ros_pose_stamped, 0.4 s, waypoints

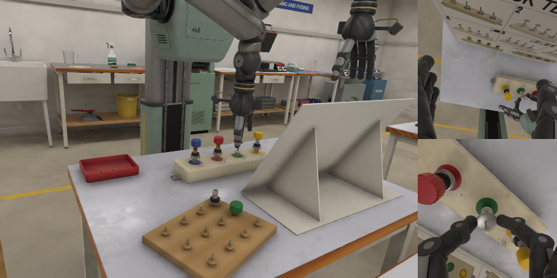R 407 -79 90, -1 1 -100, -60 80 1, 23, tips 0 -22 145, 23 104 128, 0 19 145, -23 104 128. L 620 94 312, 0 0 -100, 0 -100 0, 126, tips 0 76 145, 23 -74 147, 0 -74 147, -23 -74 147. Base. Camera 982 -713 357, -71 63 -30, 65 76 7
right_pose: {position: {x: 0.4075, y: -0.0789, z: 0.0901}, orientation: {x: 0.314, y: -0.950, z: -0.004, w: 0.002}}
right_gripper: {position: 0.0230}
right_thumb: {thumb_x: 0.0000, thumb_y: -0.0218, thumb_z: 0.1448}
right_index: {index_x: 0.0230, index_y: 0.1035, index_z: 0.1283}
right_middle: {middle_x: 0.0000, middle_y: 0.0189, middle_z: 0.1452}
right_ring: {ring_x: -0.0230, ring_y: 0.1035, ring_z: 0.1283}
left_pose: {position: {x: 0.6204, y: 0.0945, z: 0.3121}, orientation: {x: -1.000, y: 0.000, z: 0.001, w: 0.001}}
left_gripper: {position: 0.1261}
left_thumb: {thumb_x: 0.0000, thumb_y: 0.0757, thumb_z: 0.1449}
left_index: {index_x: 0.0230, index_y: -0.0741, index_z: 0.1465}
left_middle: {middle_x: 0.0000, middle_y: -0.0741, middle_z: 0.1465}
left_ring: {ring_x: -0.0230, ring_y: -0.0741, ring_z: 0.1465}
base: {forward: 0.0000, left: 0.0000, turn_left: 0.000}

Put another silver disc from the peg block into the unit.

right_pose: {position: {x: 0.4076, y: -0.0792, z: 0.0671}, orientation: {x: 0.313, y: -0.950, z: -0.004, w: 0.001}}
right_gripper: {position: 0.0082}
right_thumb: {thumb_x: 0.0000, thumb_y: -0.0177, thumb_z: 0.1436}
right_index: {index_x: 0.0230, index_y: 0.1038, index_z: 0.1285}
right_middle: {middle_x: 0.0000, middle_y: 0.0122, middle_z: 0.1429}
right_ring: {ring_x: -0.0230, ring_y: 0.1038, ring_z: 0.1285}
left_pose: {position: {x: 0.6203, y: 0.0945, z: 0.3122}, orientation: {x: -1.000, y: 0.000, z: 0.001, w: 0.001}}
